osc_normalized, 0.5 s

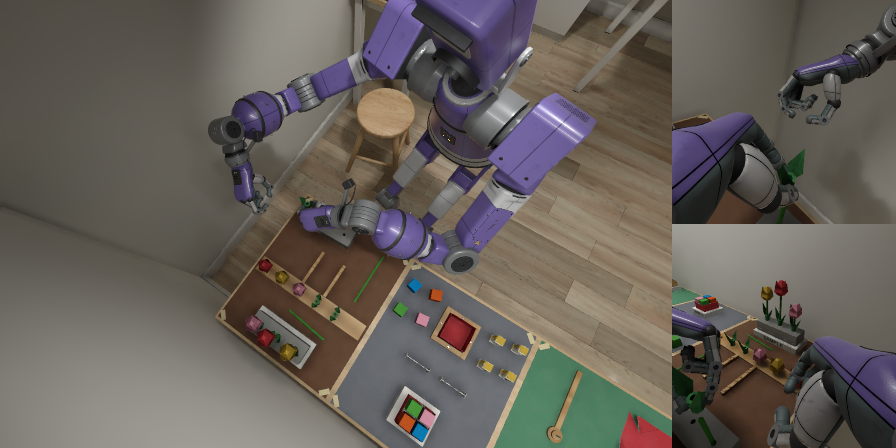R 530 -218 167, -27 41 -87, 83 56 0, 9, tips 18 30 107, 18 64 108, 6 43 74, -10 40 66. L 455 -137 156, -21 -64 -74, -95 31 0, 3, tips 15 -34 124, 16 -60 125, 7 -45 63, -10 -43 56. Base. Camera 601 190 998, -19 -26 -95, -74 67 -4

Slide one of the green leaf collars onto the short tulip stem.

[0.000, 0.000, 0.000, 0.000, 0.000, 0.000, 0.82, 0.000, 0.000, 0.000, 0.000, 0.000, 0.000, 0.000, 0.000, 0.000, 0.000, 0.000, 0.000, -0.005, -0.013, -0.031, 0.003, -0.006, -0.038, 0.99, -0.006, 0.042, 0.018, -0.010, -0.036, 0.016, 0.000, 0.000, 0.013, 0.000, 0.000, 0.007, 0.000, 0.000, 0.000]
